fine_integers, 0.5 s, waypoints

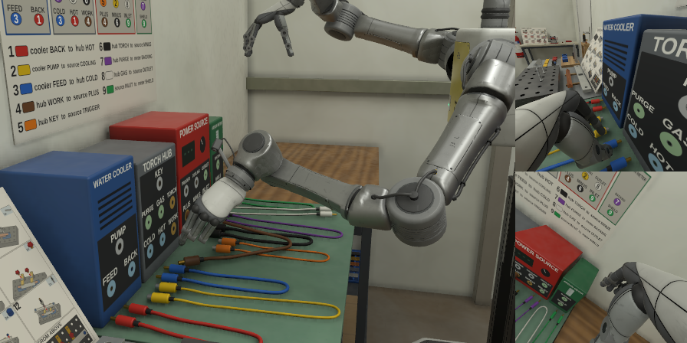R 635 -31 452, 0 0 -100, 100 0 0, 104, tips 9 -10 133, 25 112 135, 7 113 135, -11 113 131. L 697 494 97, 55 -6 -83, -6 -100 3, 9, tips 16 -33 135, 16 -68 136, 7 -47 80, -11 -43 71. Base. Camera 339 1410 507, 21 -94 -27, -97 -22 0
63484,-3135,45180,-22208,-22217,36,10370,876,-994,13308,2490,11222,13493,653,11266,13535,-1139,11306,13135,69727,49400,9724,29595,-800,8969,855,1561,-3290,13456,1641,-6830,13560,690,-4699,7971,-1070,-4336,7115,0,0,0

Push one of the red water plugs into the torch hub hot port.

63503,-3154,45169,-22214,-22217,60,10370,877,-993,13309,2491,11221,13493,655,11266,13535,-1140,11305,13136,68617,61892,9167,29570,-1351,8827,851,1554,-3257,13474,1639,-6904,13574,604,-4701,7990,-1073,-4360,7070,19,3,-3
